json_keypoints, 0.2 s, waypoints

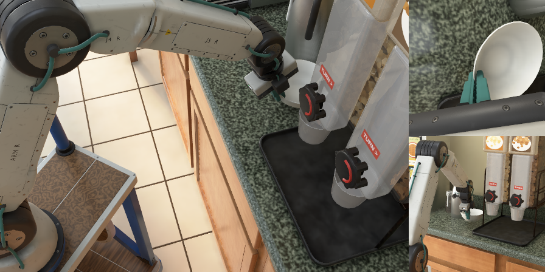R 596 544 986, 20 31 -93, 49 79 37, 3. Camera 762 -145 1773, -28 51 -81, 88 47 -1
{"arm": {"points": [572.1, 507.0, 1097.2, 590.2, 535.6, 981.6, 601.2, 553.4, 989.9]}}

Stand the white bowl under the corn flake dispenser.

{"arm": {"points": [565.3, 498.9, 1096.8, 584.1, 528.8, 981.7, 594.1, 544.9, 989.3]}}
